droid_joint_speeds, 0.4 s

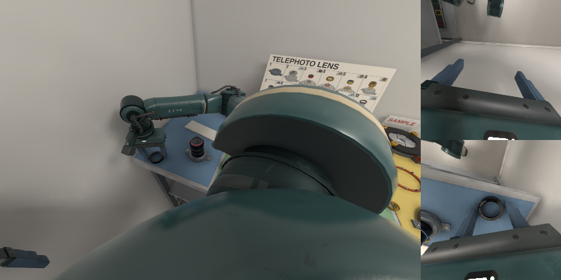R joints 57 51 -62 111 -109 98 -72, 422 -229 870, 0 -1 -100, 81 58 -1, 62. L joints 77 46 -73 127 87 -102 80, 347 152 958, 1 1 -100, 0 100 1, 110. Torso joints 376. Base. Head -58 47. Camera 72 -67 1304, 36 -58 -73, -85 -53 0

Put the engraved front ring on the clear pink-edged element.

[-0.01, 0.00, -0.01, 0.00, -0.01, -0.02, 0.00, 0.79, 0.00, 0.00, 0.00, 0.00, 0.00, 0.00, 0.00, 0.00, 0.000, 0.000, 0.000, 0.000, 0.00, 0.00]
